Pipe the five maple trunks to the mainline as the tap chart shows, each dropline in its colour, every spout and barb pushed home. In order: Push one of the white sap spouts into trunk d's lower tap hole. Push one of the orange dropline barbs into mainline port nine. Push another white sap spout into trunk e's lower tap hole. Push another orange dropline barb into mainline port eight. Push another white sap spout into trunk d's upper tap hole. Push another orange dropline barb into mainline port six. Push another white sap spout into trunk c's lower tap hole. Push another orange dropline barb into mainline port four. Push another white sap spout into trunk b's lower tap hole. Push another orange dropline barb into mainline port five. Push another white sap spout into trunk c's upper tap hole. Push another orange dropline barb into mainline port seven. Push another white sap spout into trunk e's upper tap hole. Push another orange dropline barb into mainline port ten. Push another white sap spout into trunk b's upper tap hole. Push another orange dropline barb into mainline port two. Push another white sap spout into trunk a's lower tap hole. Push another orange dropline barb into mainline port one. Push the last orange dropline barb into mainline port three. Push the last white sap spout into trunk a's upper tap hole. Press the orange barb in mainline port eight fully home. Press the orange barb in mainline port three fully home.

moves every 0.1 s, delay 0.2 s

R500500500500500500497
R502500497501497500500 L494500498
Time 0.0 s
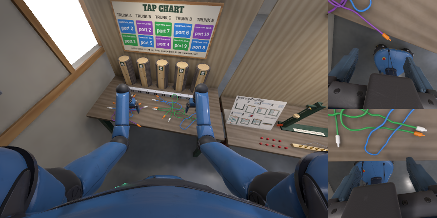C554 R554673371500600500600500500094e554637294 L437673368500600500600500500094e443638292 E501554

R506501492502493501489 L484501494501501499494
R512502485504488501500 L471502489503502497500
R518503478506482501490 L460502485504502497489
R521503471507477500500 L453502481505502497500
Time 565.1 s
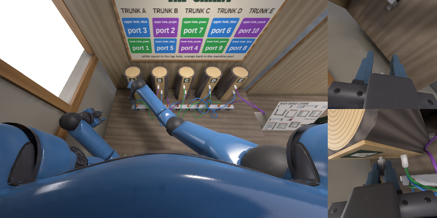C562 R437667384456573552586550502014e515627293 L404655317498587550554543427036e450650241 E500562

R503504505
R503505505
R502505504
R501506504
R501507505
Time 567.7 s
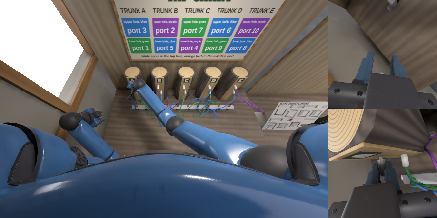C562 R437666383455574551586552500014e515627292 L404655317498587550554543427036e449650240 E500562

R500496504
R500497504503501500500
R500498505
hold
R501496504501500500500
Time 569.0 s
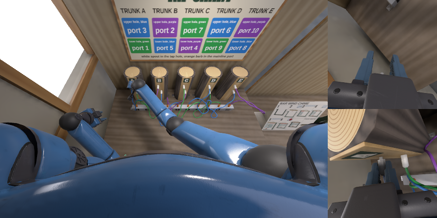C562 R437667384456573552586551501014e514627293 L404655317498587550554543427036e449650241 E500562

hold
R501499507
R500499508
R500499509
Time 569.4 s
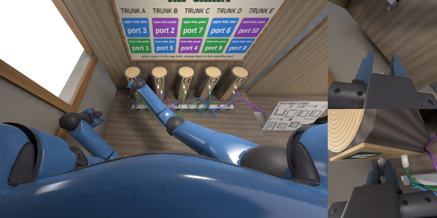C562 R437667384455573552586552501014e514627293 L404655317498587550554543427036e449650241 E500562

R501499510502501501500
hold
R501499511
R501499510501502500500
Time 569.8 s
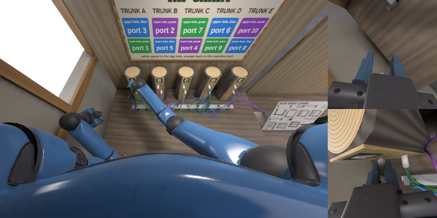C562 R436667385455573552585552501014e514626294 L404655317498587550554543427036e449650242 E500562

R501498508
R501498509501501501500
R501498510
R501499511
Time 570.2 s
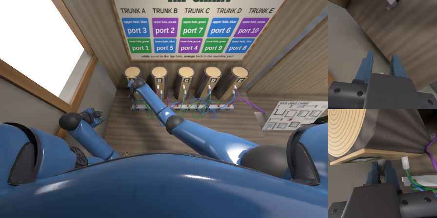C562 R436667385455573552585552500014e514626294 L404655317498587550554543427036e449650241 E500562

hold
R501499512
R500502503500500500500
hold
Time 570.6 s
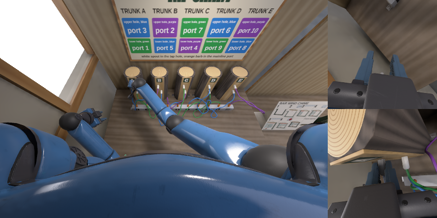C562 R436667386455573551585552500014e514625295 L404654318498587550554543428036e449650242 E500562

hold
hold
hold
hold
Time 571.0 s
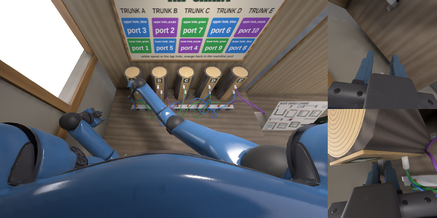C562 R436667385454573551585553501014e514626294 L404655317498587550554543427036e449650241 E500562

R500502502
hold
R500502501
hold
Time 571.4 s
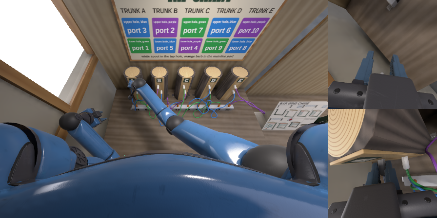C562 R436667385455573551585553500014e514626294 L404655317498587550554543427036e449650241 E500562

hold
hold
R500500501500500500500
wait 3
R500500500
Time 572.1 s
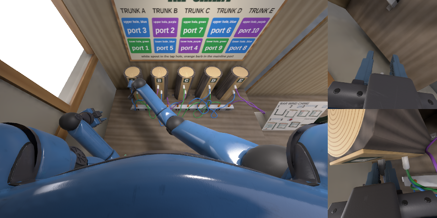C562 R436667385455573551585553500014e514626293 L404655317498587550554543427036e449650241 E500562

hold
hold
hold
R500500500500500500516
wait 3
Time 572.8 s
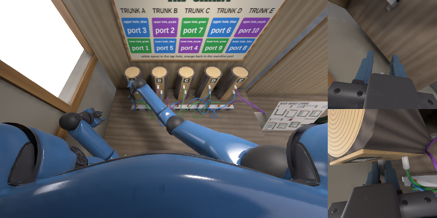C562 R436667384454573551585553501017e514626293 L404655317498587550554543427036e449650240 E500562

R501498499500500500503
R505492494
R510486488499500500503
R511483480
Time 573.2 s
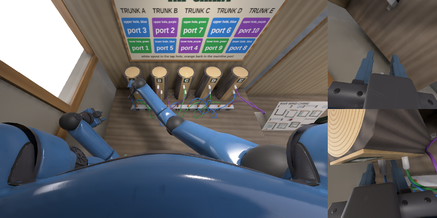C562 R437666384455573551585553500033e515626293 L404655317498587550554543427036e449650240 E500562

R511483471
R511488460500500499500
R516493455501500498500
R534498467501500496500
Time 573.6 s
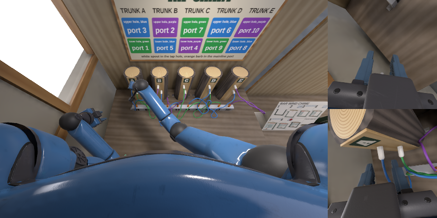C562 R442659374455573551585553500036e519633286 L404655317498587549554543427036e449650240 E500562

R553501484501500493500
R564503497501500492500
R567505503501500492500
R568505503501500491500
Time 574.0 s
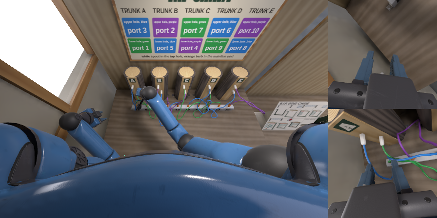C562 R460658363460575552589546501036e529642275 L404655317498587550554543427036e450650241 E500562

R568504500501500491500
R567503496501499491500
R567503493500499492500
R567503491500500492500
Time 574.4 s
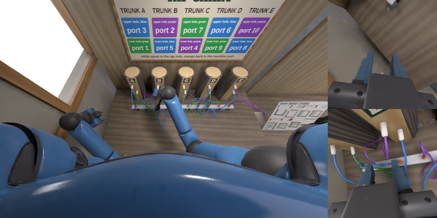C562 R489660363469579554594535502036e541646268 L404655317498587549554543427036e449650240 E500562

R567503489500500492500
R567503486500499491500
R566503482500499491500
R565503480500499492500
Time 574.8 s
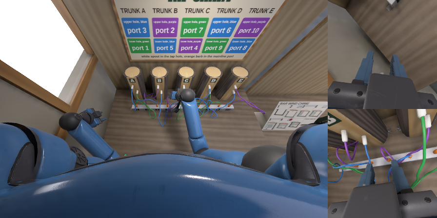C562 R518661359478581554597524504036e550649260 L404655317498587550554543427036e449650240 E500562

R564502478500499492500
R563502476500499492500
R562502473499499492500
R561502471499499492500
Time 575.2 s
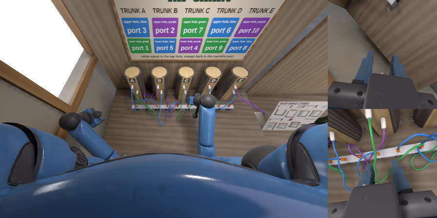C562 R546662351486583554599513506036e554650250 L404655317498587550554543427036e449650240 E500562

R560502468499498492500
R559501467499498491500
R558501465499498491500
R556501462499498492500
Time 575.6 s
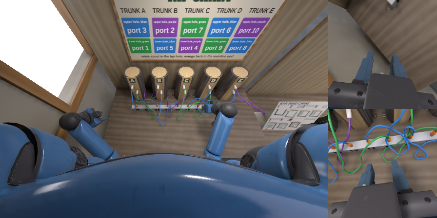C562 R573662338493585553600502509036e553650241 L404655317498587550554543427036e449650240 E500562

R555500460499498492500
R553500458498498491500
R552500456498498491500
R550500454498498491500
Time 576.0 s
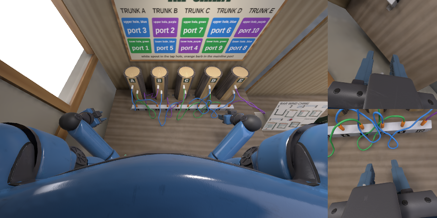C562 R598662322502585552599490513036e549650239 L404655317498587550554543427036e449650241 E500562

R549500453498498491500
R548500452498498490500
R545499451498497490500
R539499454498497491500
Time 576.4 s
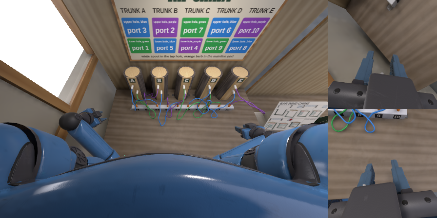C562 R619662302511585551596478517036e549650243 L404655317498587550554543427036e449650240 E500562

R532498461498498492500
R523499471498499494500
R515499481498499496500
R507500491
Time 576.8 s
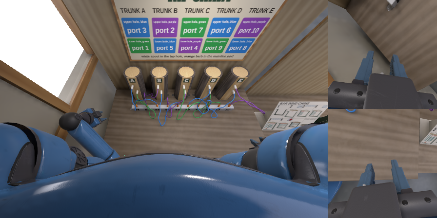C562 R635661284519584551592467521036e554650245 L404655317498587550554543427036e449650241 E500562

hold
hold
R500500501500501500500
R499501504502504503500
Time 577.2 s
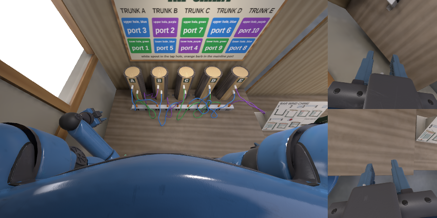C562 R638661281521584550591465522036e556650246 L404655317498587550554543427036e449650240 E500562

R498503509504509506500
R496505516507514511500
R494506521509518515500
R493506524510520517500
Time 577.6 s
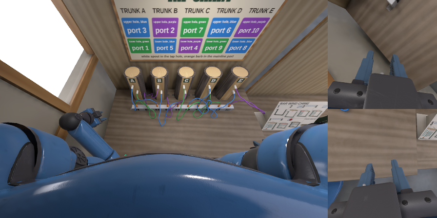C562 R637662284520584551595470512036e555650246 L404655317498587550554543427036e449650241 E500562

R492507525510521518500
R491507524510522519500
R491507524510521519500
R491507524509521520500
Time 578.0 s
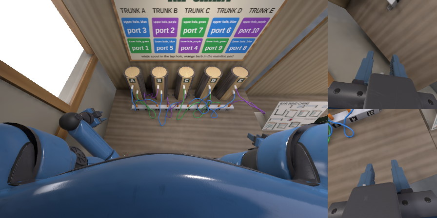C562 R633665294515581557598497479036e554650245 L404655317498587550554543427036e449650240 E500562

R491506524508521521500
R490507524508520521500
R490507524508520521500
R489507523508520522500
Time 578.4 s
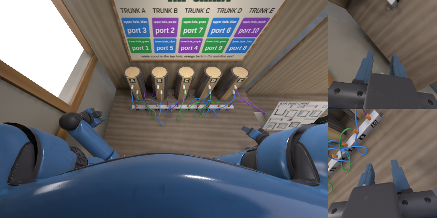C562 R629668305510577563582530451036e552650245 L404655317498587550554543427036e449650240 E500562

R489506523507519522500
R489507523507519523500
R489506523507519523500
R489507522506518523500
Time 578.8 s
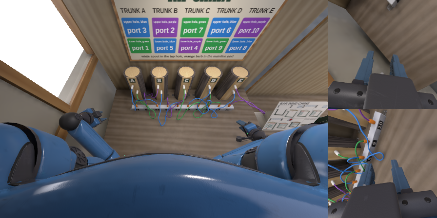C562 R624672315505572569549558435036e551650244 L404655317498587550554543427036e449650240 E500562

R489506522505518523500
R488506522505518524500
R488507521504517525500
R488507521504517525500
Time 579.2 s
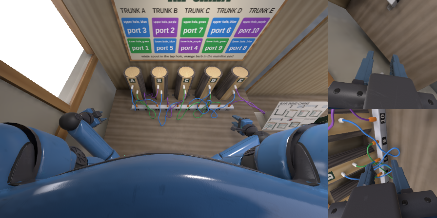C562 R619675325500567574506574433036e551650244 L404655317498587550554543427036e449650240 E500562

R488506521504517525500
R487507520503516525500
R487507520503516525500
R487507520502516526500
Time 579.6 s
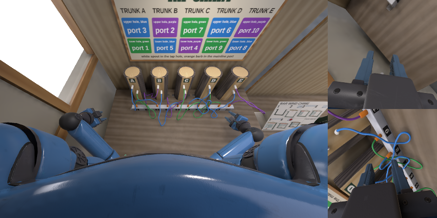C562 R613678335494562578460570441036e552650244 L404655317498587550554543427036e449650240 E500562

R487506519502515526500
R488506519502515526500
R487508519501515526500
R486510519501514526500
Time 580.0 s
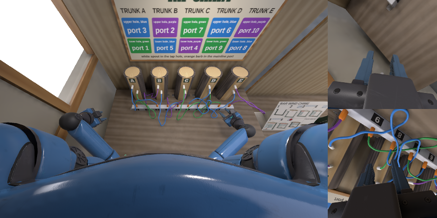C562 R608681343489557581424548456036e553650244 L404655317498587550554543427036e449650240 E500562

R486513519501513526500
R489522518500511521500
R491529516500508516500
R493526512500505510500
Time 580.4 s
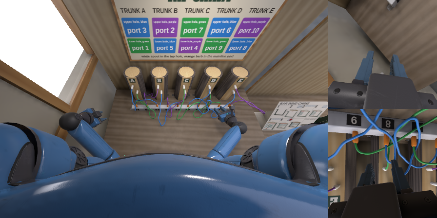C562 R602687352485552584404514475036e554650245 L404655317498587550554543427036e449650240 E500562

R496518507500503505500
R498509503
R500503500
hold
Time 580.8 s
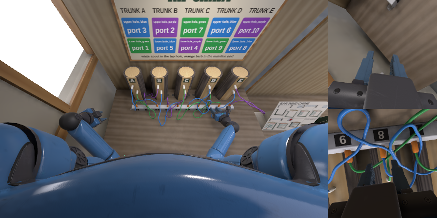C562 R599697357484550585402500481036e556650248 L404655317498587550554543427036e449650240 E500562

hold
R498506505500500500497
R497513511
R496515515
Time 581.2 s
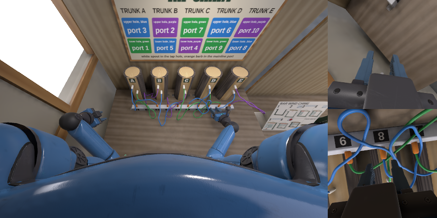C562 R599697357484550585402501481036e557650248 L404655317498587550554543427036e449650241 E500562

R497513516
R497509515500499500494
R497504514
R498502512
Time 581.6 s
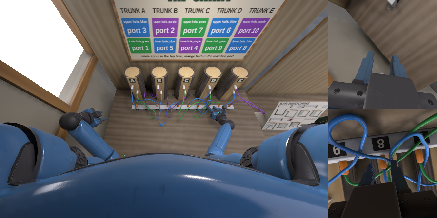C562 R597703363484550585402500481033e560650252 L404655317498587550554543427036e449650240 E500562

R498500510
R499500507
hold
hold
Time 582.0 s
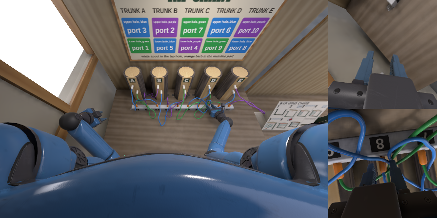C562 R596704368483550585402500480030e562650257 L404655317498587550554543427036e449650241 E500562

R500501502500501500470
hold
hold
hold
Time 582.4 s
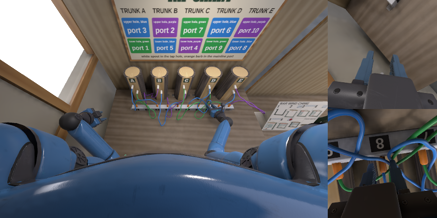C562 R596704368483550585402500481030e562649257 L404655317498587550554543427036e449650241 E500562

hold
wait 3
R501503502
R501506502
R501508502
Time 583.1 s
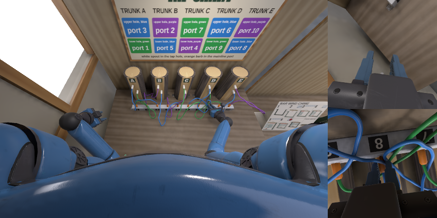C562 R596704368483550585402500481014e562649257 L404655317498587550554543427036e449650241 E500562

R501510502
R501512502
R501512502
R501512502
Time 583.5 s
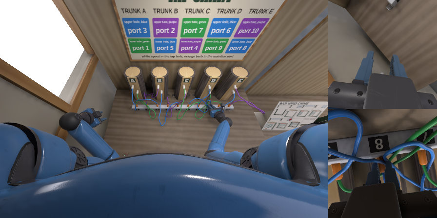C562 R597705369483549586402500481014e563649258 L404655317498587550554543427036e450650242 E500562

R501511502
R501508502
R501505502
R501502502
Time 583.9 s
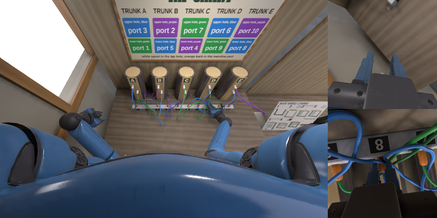C562 R597705369483548586402500481014e564649259 L404655318498587550554543428036e450650242 E500562

R501500502
hold
hold
R501499502
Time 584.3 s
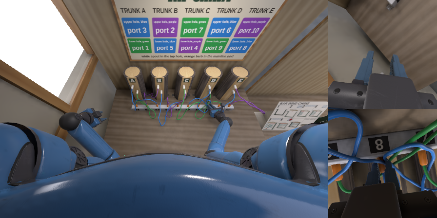C562 R596704368483550585402499481014e562649257 L404655317498587550554543427036e449650241 E500562

hold
hold
R500500500500500500500
hold
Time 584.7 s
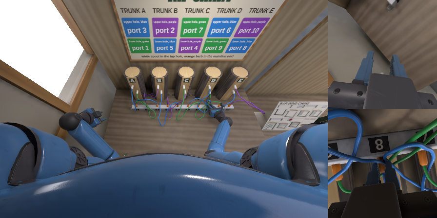C562 R596705368483551585402500481014e562649257 L404655317498587550554543427036e449650241 E500562

hold
R500500501
R500500500
hold
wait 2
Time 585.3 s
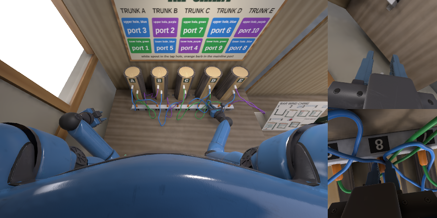C562 R596705368483551584402499481014e562649257 L404655317498587550554543427036e449650241 E500562

R500500500500500500516
hold
hold
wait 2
R499501501
